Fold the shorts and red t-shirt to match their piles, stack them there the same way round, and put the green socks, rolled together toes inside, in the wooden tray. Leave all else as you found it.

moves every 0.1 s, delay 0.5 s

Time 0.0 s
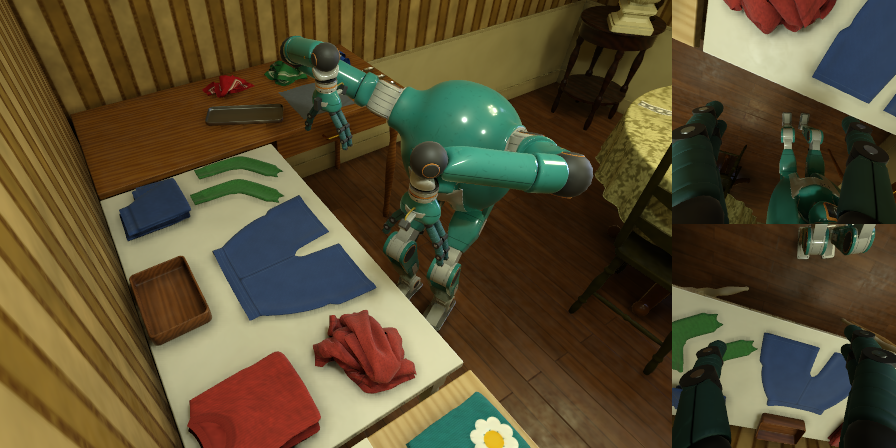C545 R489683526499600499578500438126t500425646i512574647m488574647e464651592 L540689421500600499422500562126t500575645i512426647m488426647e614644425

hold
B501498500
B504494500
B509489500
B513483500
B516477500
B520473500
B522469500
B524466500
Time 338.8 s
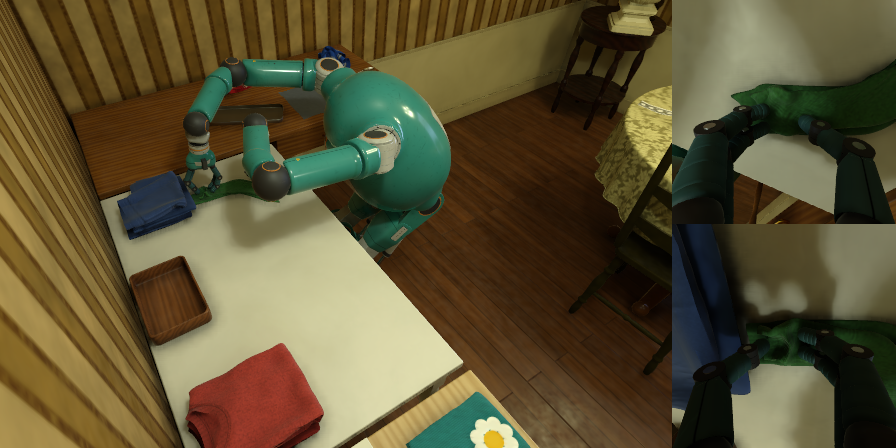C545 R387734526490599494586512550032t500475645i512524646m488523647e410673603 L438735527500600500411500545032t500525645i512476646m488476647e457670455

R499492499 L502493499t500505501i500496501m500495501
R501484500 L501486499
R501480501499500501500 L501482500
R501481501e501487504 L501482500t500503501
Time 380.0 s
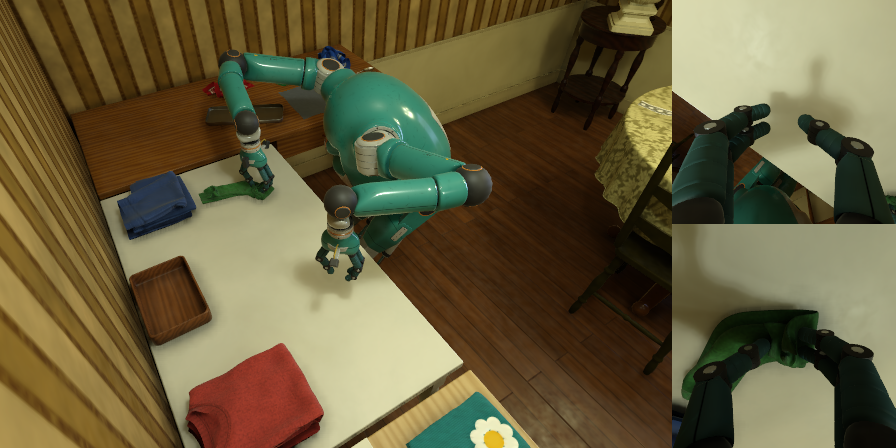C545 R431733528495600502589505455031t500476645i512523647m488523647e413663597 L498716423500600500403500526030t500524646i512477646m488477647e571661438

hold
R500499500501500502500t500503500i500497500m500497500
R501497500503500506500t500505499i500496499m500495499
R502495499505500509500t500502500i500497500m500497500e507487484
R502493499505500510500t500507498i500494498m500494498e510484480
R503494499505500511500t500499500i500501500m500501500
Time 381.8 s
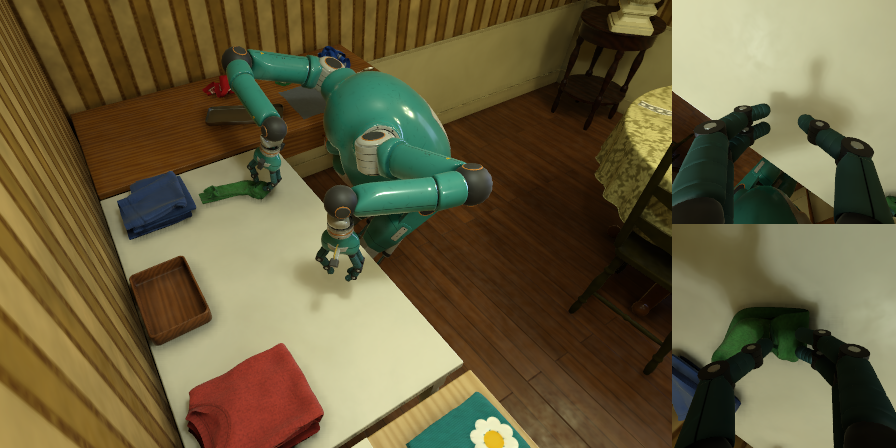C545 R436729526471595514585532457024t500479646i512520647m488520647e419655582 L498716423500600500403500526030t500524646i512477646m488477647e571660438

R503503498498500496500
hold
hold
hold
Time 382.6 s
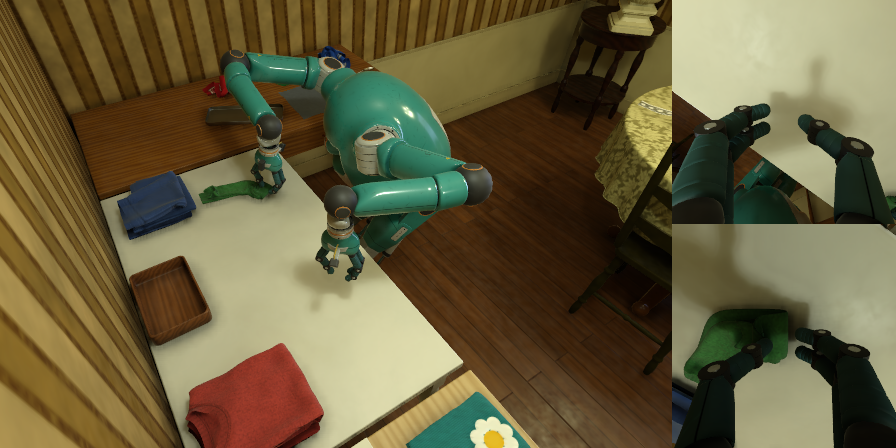C545 R439731524484598508588518456024t500479646i512520647m488520647e417659586 L498716423500600500403500526030t500524646i512477646m488477647e571660438

R499507501502500503500
R498507501
R499504500501500501500
R500502500
R500501500
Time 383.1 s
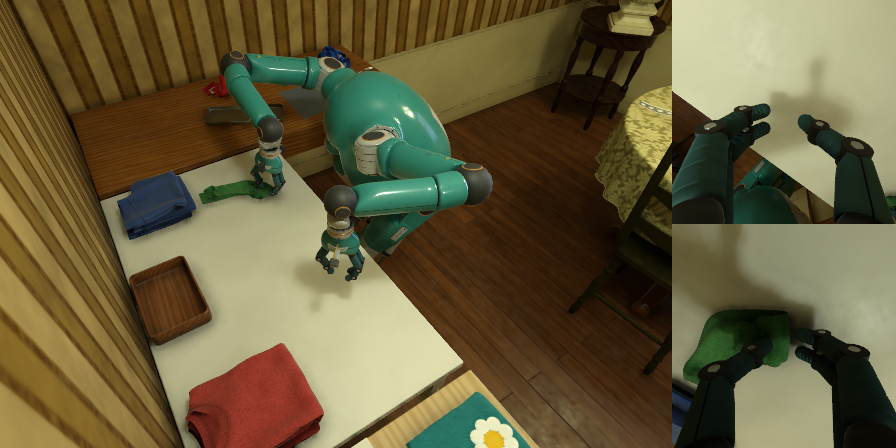C545 R439733524482598509587521456024t500479646i512520647m488520647e417660584 L498716423500600500403500526030t500524646i512477646m488477647e571660438

hold
hold
R499501501500500501500t500504500i500496500m500496500
R498501501501500502500t500505500i500495500m500495500
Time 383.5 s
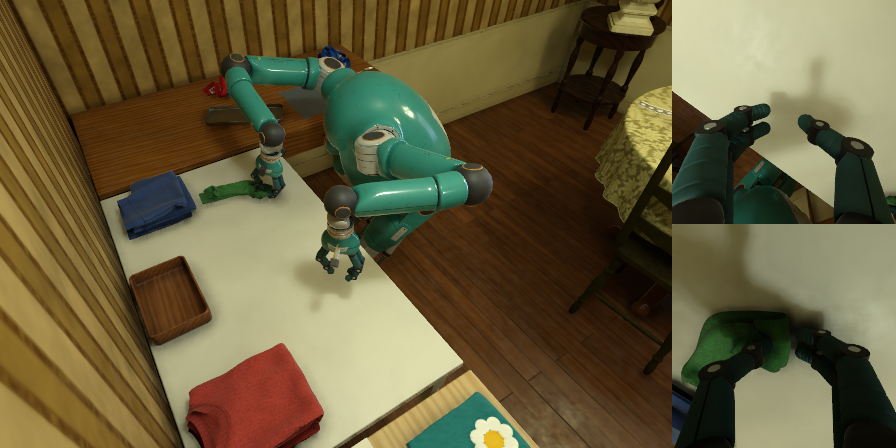C545 R438735525479597511587524457024t500479645i512520647m488520647e417661583 L498716423500600500403500526030t500524646i512477646m488477647e571660438

R498501501501500503500t500505500m500495500
R498501501501500503500t500505500i500495500m500495500
R498501501502500503500t500505500i500495500m500495500
R498501501502500504500t500505500i500495500m500495500
R498502501502500505500t500505500i500495500m500495500
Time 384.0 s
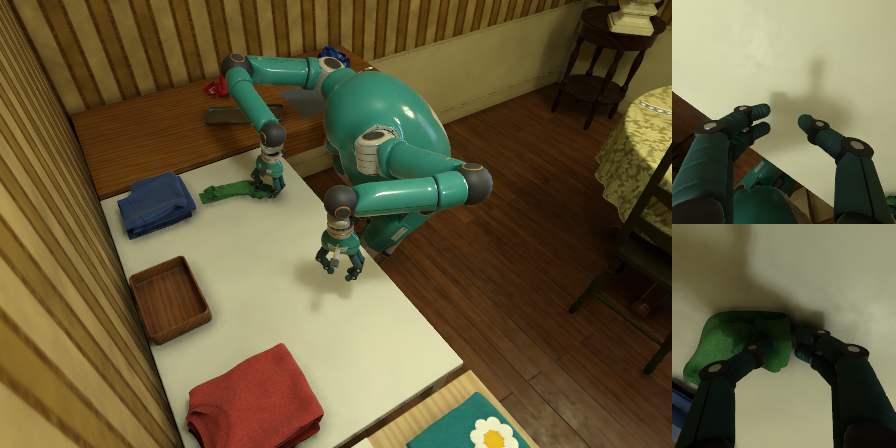C545 R438735525477597512586526457018t500482645i512518647m488517647e418660582 L498716423500600500403500526030t500524646i512477646m488477647e571660438

R498502501503500505500t500505500i500495500m500495500
R498501501504500506500t500505500i500495500m500494500
R498502501504499507500t500505500i500494500m500494500e509495486
R499502501502499505500t500506500i500494500m500494500
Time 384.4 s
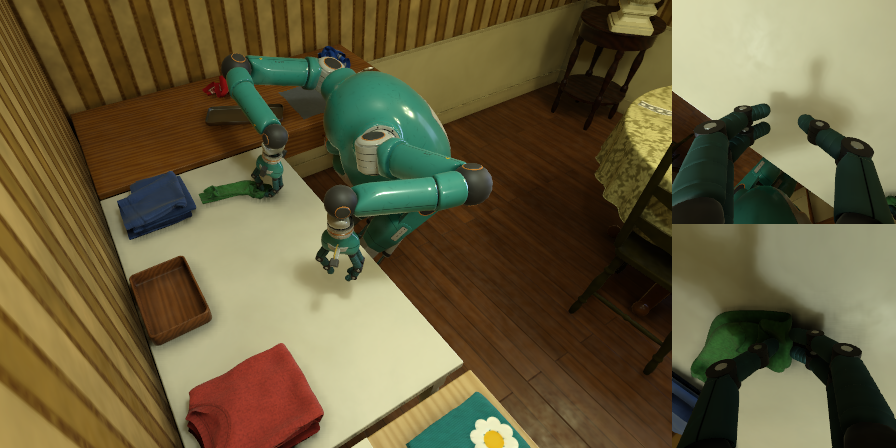C545 R437735525472595514585532457008t500487645i512512647m488512647e419659580 L498716423500600500403500526030t500524646i512477646m488477647e571660438

Rt500501499i500493499m500493499
Rt500503499i500497499m500497499
Rt500515493i500488494m500488494
Rt500526486i500481490m500481490
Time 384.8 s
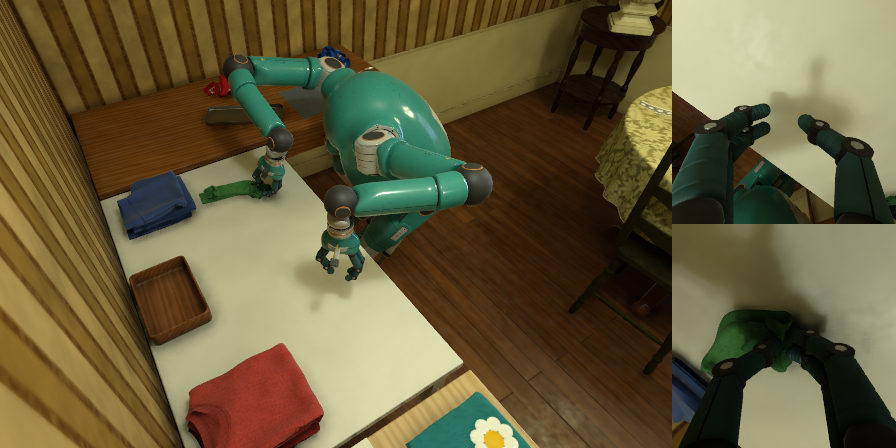C545 R436735526463591519582541459000t500491646i512508647m488507648e421658576 L498716423500600500403500526030t500524646i512477646m488477647e571660438

Rt500532479i500475485m500475485
Rt500531480i500476486
hold
Rm500477486
R499500500499500497500
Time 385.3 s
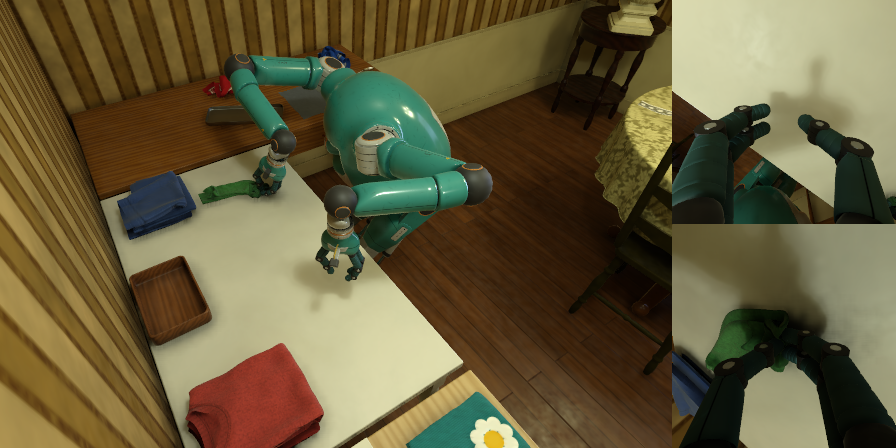C545 R436735526461590519581543460000t500493646i512505647m488504647e422657575 L498716423500600500403500526030t500524646i512477646m488477647e571660438

R498497501497499493500
R498495501495499489500
R497494502494499487500
R496494502494498487500
R495494502494498487500
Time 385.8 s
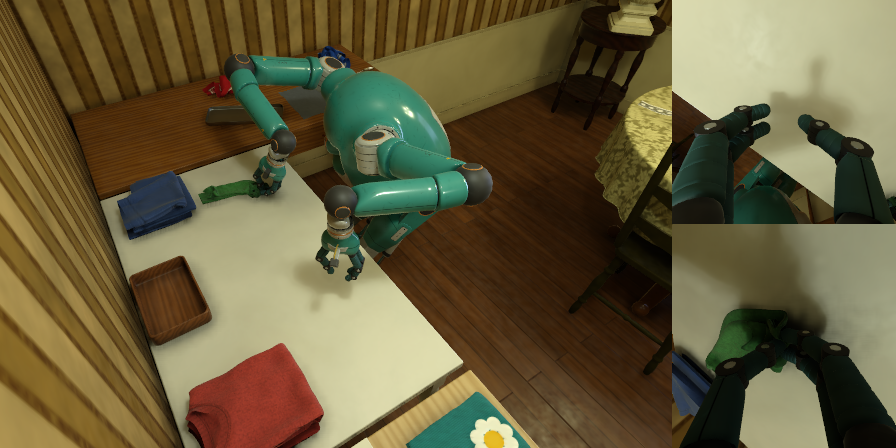C545 R436735526463591519581542460000t500494645i512505647m488503647e422657576 L498716423500600500403500526030t500524646i512477646m488477647e571660438

R495494502494498487500
R494494502494498487500
R494495502494498487500
R494496502494497486500
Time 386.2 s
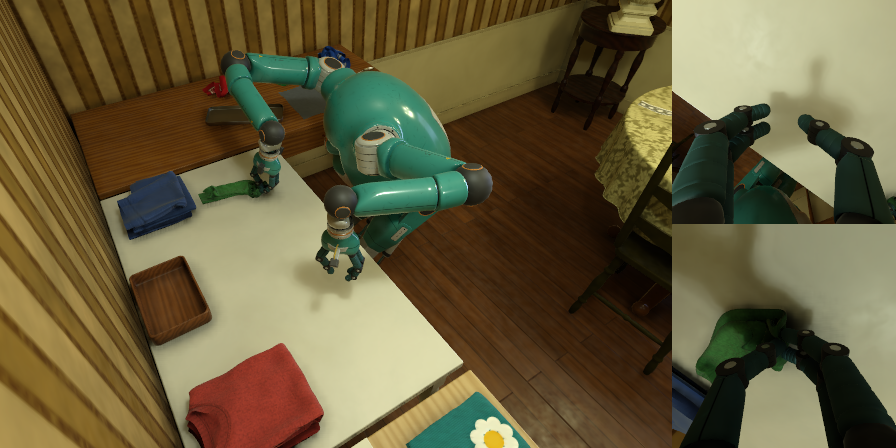C545 R435733526479597510588524459000t500494645i512505647m488503647e416659587 L498716423500600500403500526030t500524646i512477646m488477647e571660438

R493496502495496486500
R492496502495496487500
R492496502495496487500e496511516
R491497503495496487500e497511515
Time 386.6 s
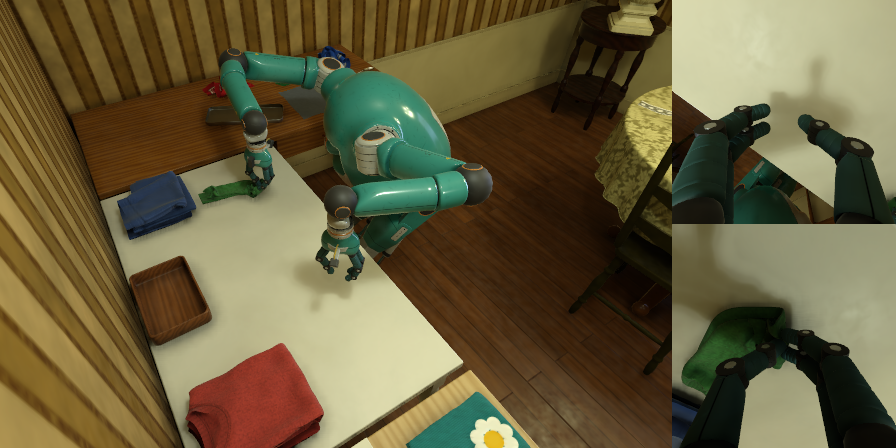C545 R433730527498600501592502461000t500494645i512505647m488503647e412663598 L498716423500600500403500526030t500524646i512477646m488477647e571660438

R491497503495496487500e497514513
R491499503496496487500e498515509 Le500499500
R490500502496496487500e498515504
R489500501496496487500e499513503
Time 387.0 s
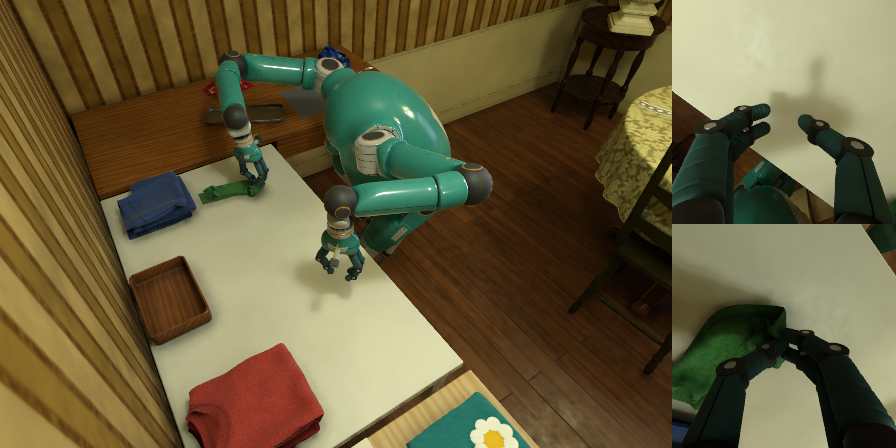C545 R430729528519598494592480467000t500494645i512505647m488503646e410669606 L498716423500600500403500526030t500524646i512477646m488477647e571660438

R490502502497495487500e499516500
R489501502497495487500
R490503502498495487500
R491502501497495487500
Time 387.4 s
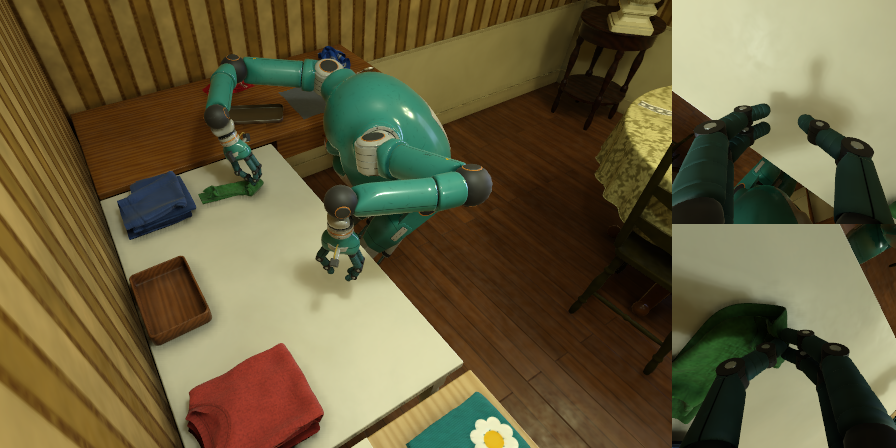C545 R427728529538592489588460475000t500494645i512505647m488503646e409674610 L498716423500600500403500526030t500524646i512477646m488477647e571661439

R491504500497495487500
R491505500498495487500
R493505500499496489500
R496504500499497492500
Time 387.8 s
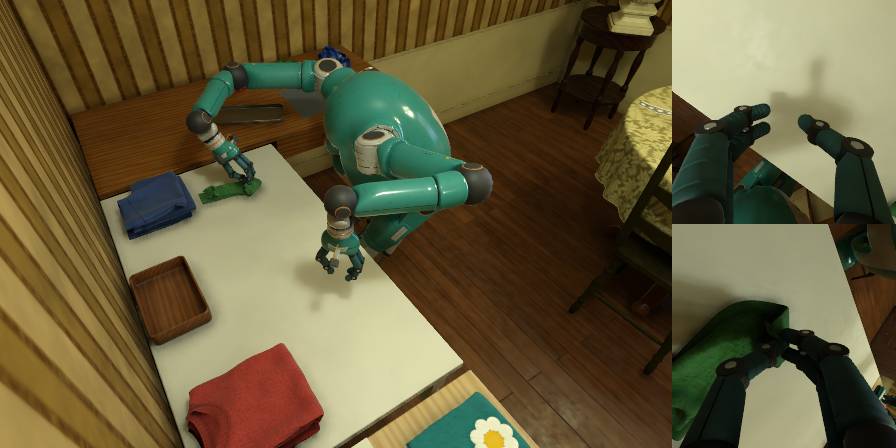C545 R422728530556582489580443483000t500494645i512505647m488503646e409681609 L498716423500600500403500526030t500524646i512477646m488477647e571660438

R499502500
hold
hold
hold
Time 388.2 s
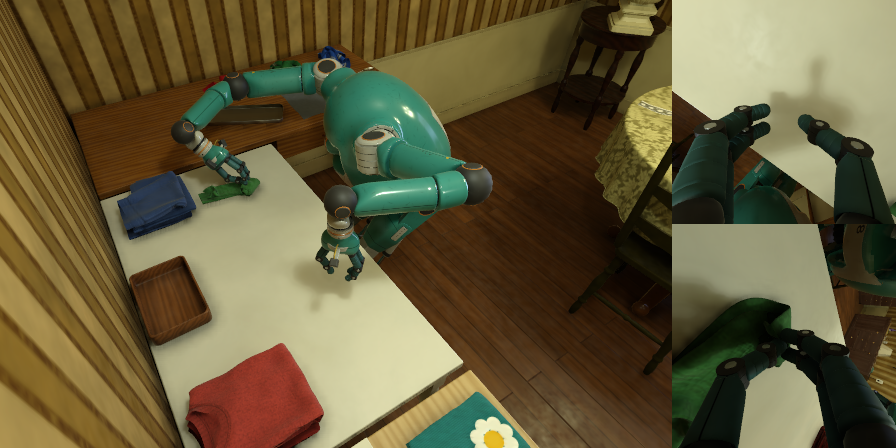C545 R419730531572569491569428491000t500495645i512504647m488503646e410688604 L498716423500600500403500526030t500524646i512477646m488477647e571660438

hold
R499500500501500506500t500525484i500480489m500481489
R499500500501499511500t500508493i500495495m500496495
R499500500501499514500t500488499i500513499m500514499e498484505
R499500500502500514500t500480501i500519501m500521501
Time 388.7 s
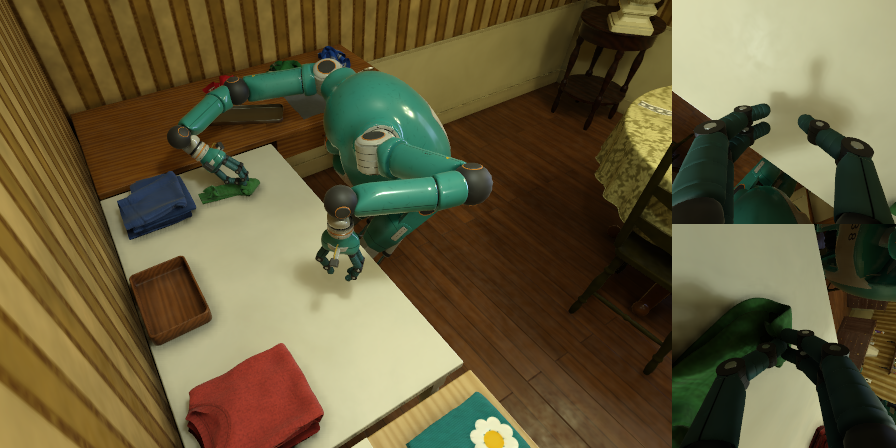C545 R419730531574567491566426492000t500495645i512504647m488503646e410690603 L498716423500600500403500526030t500524646i512477646m488477647e571660438

R499500500502501514500t500478502i500521502m500523502
R499499501501500514500t500487501i500512501m500513501
R499499501501500514500t500496500m500504500
R499500500501500513500t500501500i500500499
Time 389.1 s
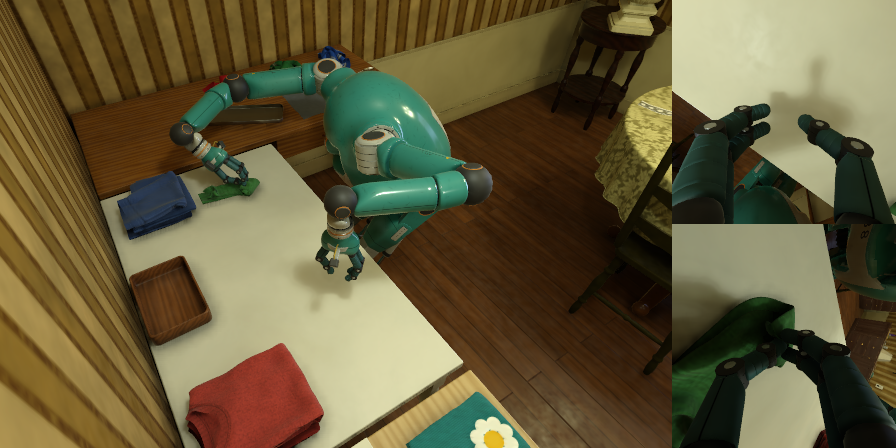C545 R419730531564576493576435492000t500493643i512506645m488505645e409685604 L498716423500600500403500526030t500524646i512477646m488477647e571660438

R498500500502500513500i500499500
R499501500502500514500e501486500
R499501500501500514500
R499500501501500514500
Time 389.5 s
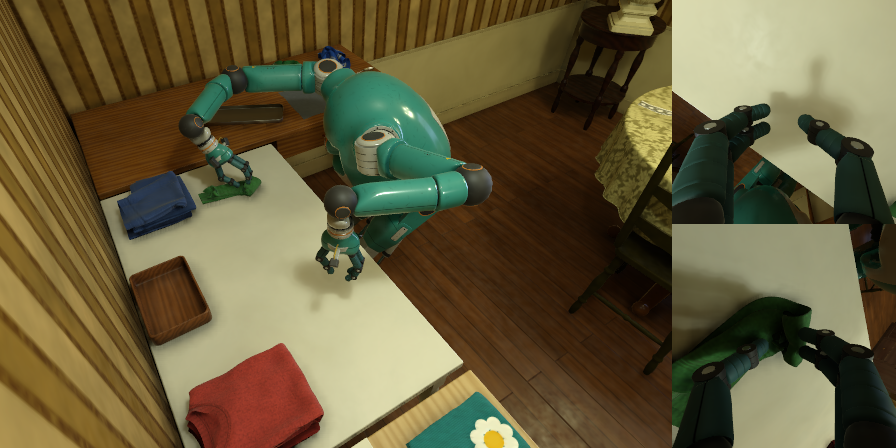C545 R418730531547588494588453490034t500474645i512525647m488525647e409680607 L498716423500600500403500526030t500524646i512477646m488477647e571661438

R499500501502500514500
R499501500502500513500
R500501500502500513500
R501500500501500513500e502488497
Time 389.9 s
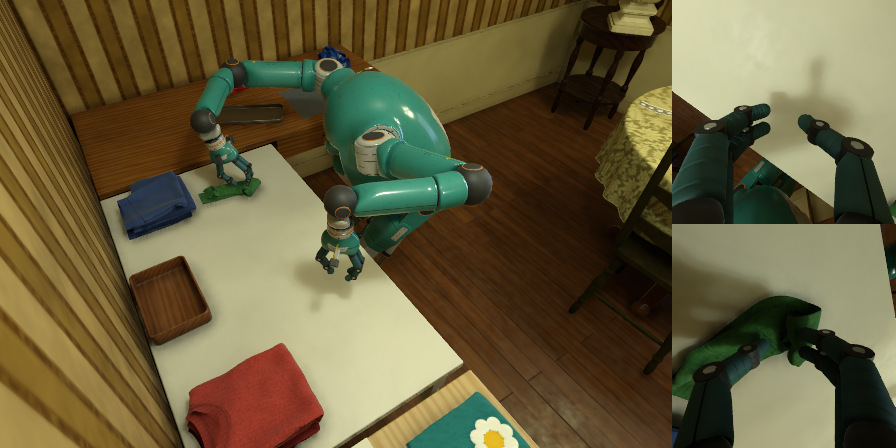C545 R417731531528596497595472489032t500475645i512524647m488524647e409674607 L498716423500600500403500526030t500524646i512477646m488477647e571660438

R501500500500500508500
hold
R500501500
hold
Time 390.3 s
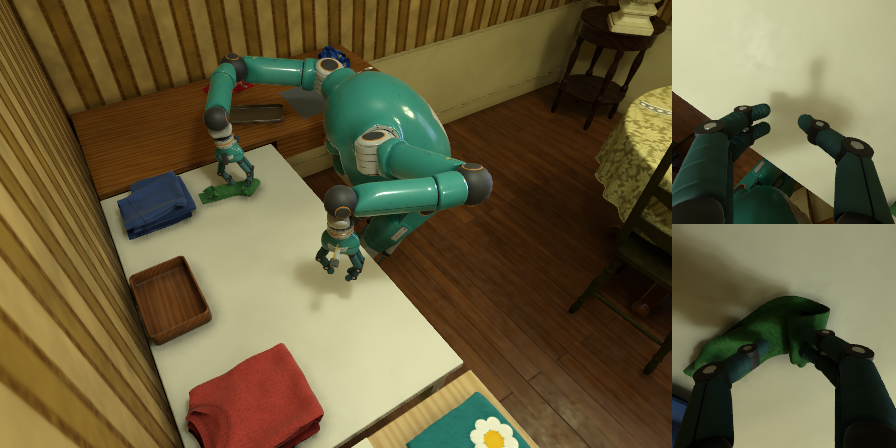C545 R416731531507600499599493488032t500475645i512524647m488524647e410670606 L498716423500600500403500526030t500524646i512477646m488477647e571660438

R500499500501500501500
R500497500501500503500
R501495500501499506500
R502493500501500510500
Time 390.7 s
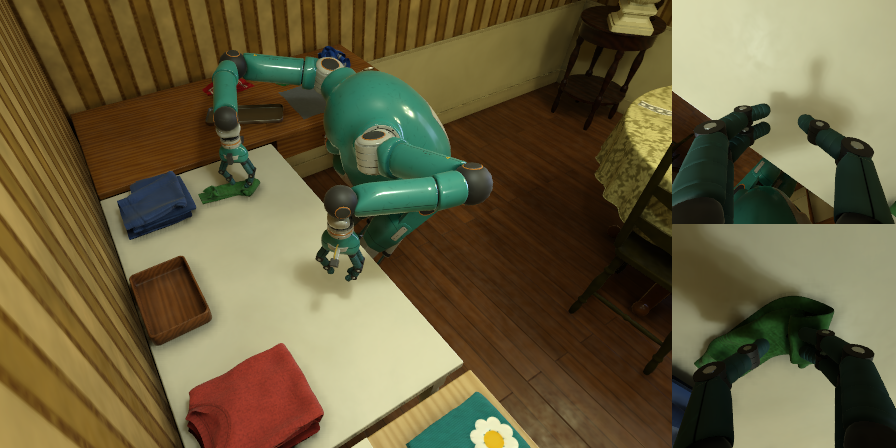C545 R416731531500600499599500488032t500475645i512524647m488524647e410668606 L498716423500600500403500526030t500524646i512477646m488477647e571660438

R504492500501500512500
R504493501502500513500
R504495501502500512500e505485491
R506495500501500507500
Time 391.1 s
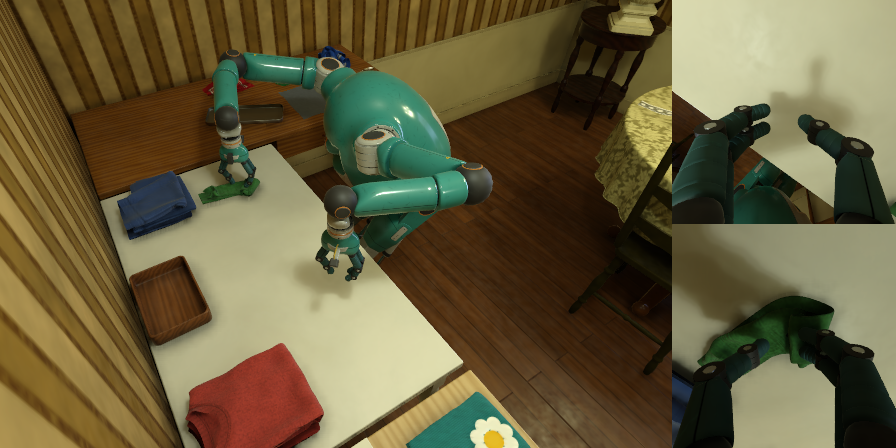C545 R416730531496600501599505489032t500475645i512524647m488524647e411666605 L498716423500600500403500526030t500524646i512477646m488477647e571660438

R508496500
R509497500500500499500
R510498499500500497500
R511498498499500497500
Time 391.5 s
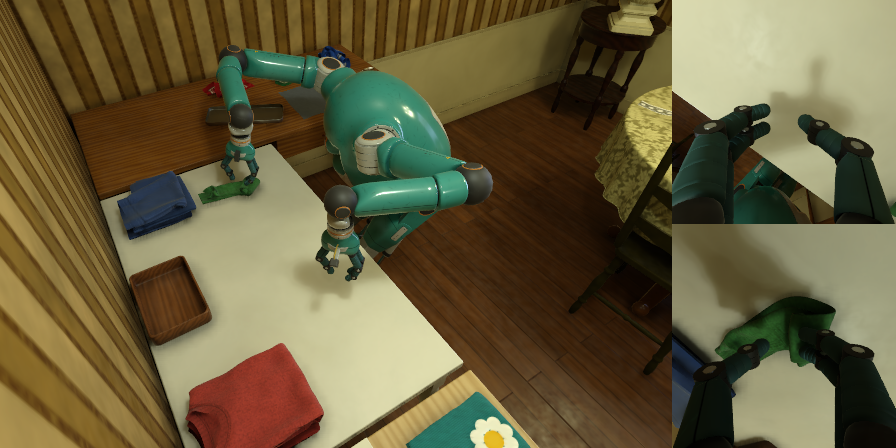C545 R417727531477597503597523489032t500475645i512524647m488524647e412661602 L498716423500600500403500526030t500524646i512477646m488477647e571660438

R510499498499500497500
R510501499500500499500
R510503499501500501500
R510504499501500502500
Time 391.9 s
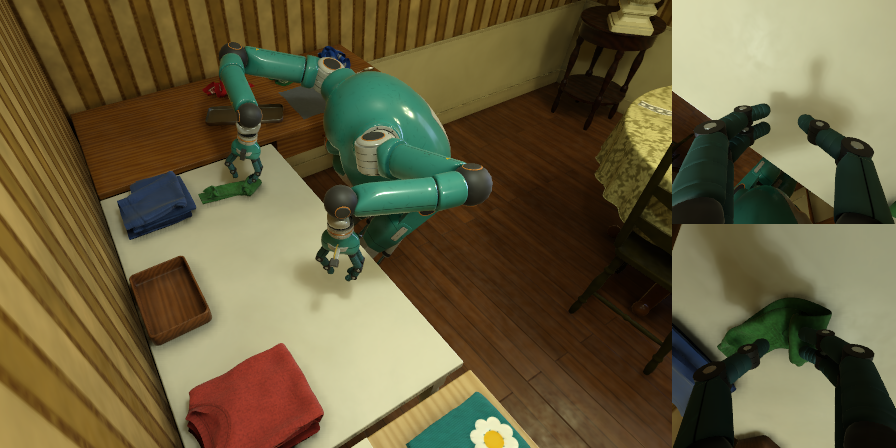C545 R421725531477597503597523489032t500475645i512524647m488524647e413659600 L498716423500600500403500526030t500524646i512477646m488477647e571661438

R509505499500500502500
R507505500
R505505500500500501500
hold
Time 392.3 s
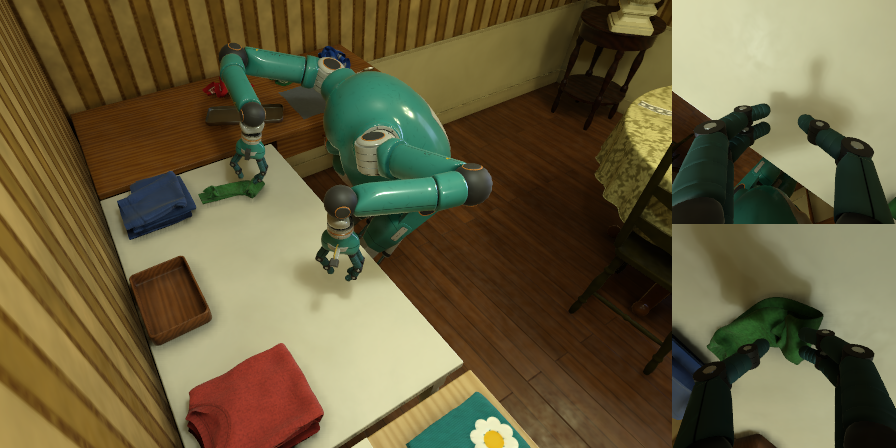C545 R425726530478598503597522489032t500475645i512524647m488524647e413659599 L498716423500600500403500526030t500524646i512477646m488477647e571661438

hold
hold
hold
R501500499500502498500
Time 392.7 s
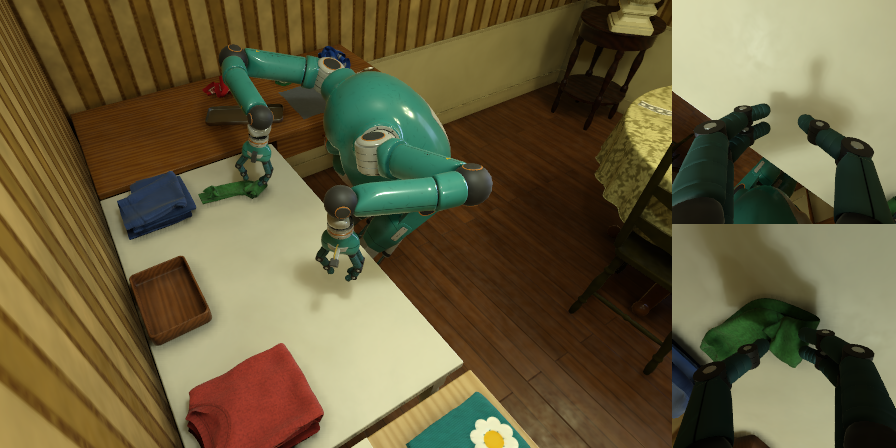C545 R428728530476597503596524489032t500475645i512524647m488524647e414660597 L498716423500600500403500526030t500524646i512477646m488477647e571661438

R503500497499504495500
R504500496498506493500
R505500496498508491500
R504500496498508491500
R503500497498508491500
